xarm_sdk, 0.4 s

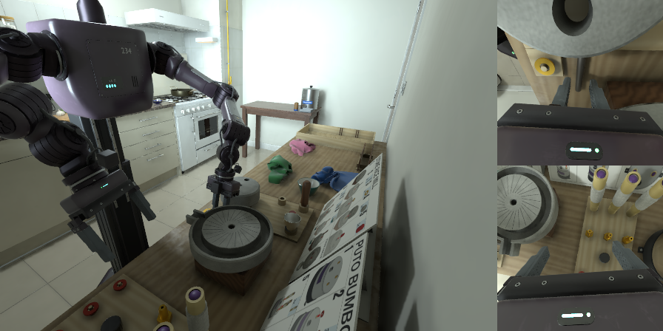R 503 -286 218, 48 13 -87, 25 -97 0, 110. L 475 43 54, -2 -26 -97, 100 -8 0, 32. Base. Camera 887 -483 537, -45 79 -42, 87 49 1
right.set_servo_cartesian([503.0, -285.8, 218.2, -179.8, -29.9, 14.7])
right.set_gripper_position(850)
left.set_servo_cartesian([475.3, 43.2, 54.1, -179.9, 14.9, 85.6])
left.set_gripper_position(247)
base.move(0.0, 0.0, 0.0)

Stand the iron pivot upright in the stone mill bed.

right.set_servo_cartesian([503.2, -285.8, 218.2, -179.9, -29.8, 14.7])
left.set_servo_cartesian([475.4, 47.8, 21.7, -179.9, 14.9, 85.6])
base.move(0.0, 0.1, 0.0)
